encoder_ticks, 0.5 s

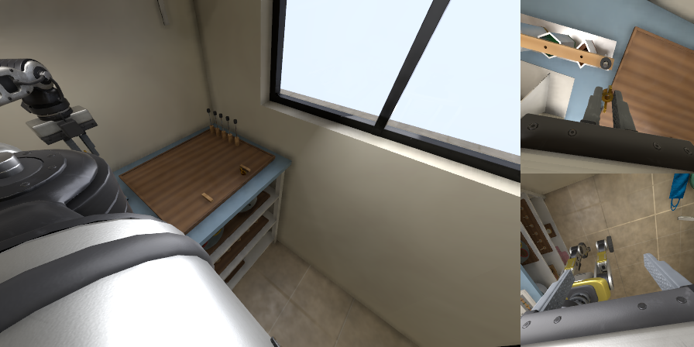R joints -4 131 43 130 -37 86 -124, 249 -205 406, 0 0 -100, 0 -100 0, 110. L joints 83 125 -89 77 -85 86 52, 75 706 210, 0 0 -100, 98 18 0, 17. Torso joints 461. Base. Head 43 44. Camera 100 56 539, 53 49 -69, 68 -73 0
2005,3539,2535,3531,1630,3026,639,110,2990,3468,1039,2922,1080,3030,2643,17,461,0,0,2048,2537,2543

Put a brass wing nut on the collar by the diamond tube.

2005,3538,2534,3534,1628,3023,640,110,3010,3436,1028,2812,1067,3038,2566,8,463,0,0,2048,2537,2543
